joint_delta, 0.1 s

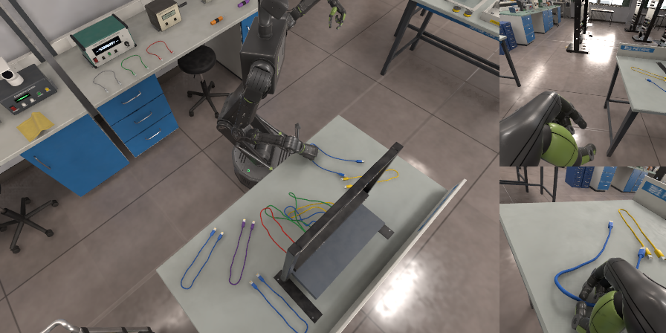R joints -19 14 23 121 46 -76 -8, 333 -284 1, -3 34 -94, 100 5 -2, 0, tips 18 35 106, 19 51 108, 6 44 67, -10 41 59, -22 41 54. L joints -4 55 47 103 103 -101 10, 331 419 286, -11 -63 -77, -99 17 0, 14, tips 15 -26 124, 15 -67 125, 6 -44 74, -10 -40 66, -21 -39 60. Torso joints 449. Base. Camera 304 -1152 1322, -18 47 -87, 96 26 -6

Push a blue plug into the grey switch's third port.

R499501495502502499496501t500504498i501495497m500500500r500500500l501500500 L500500500500500500500501t500501500i499500500m500500499r500500499l500500499 B500500500
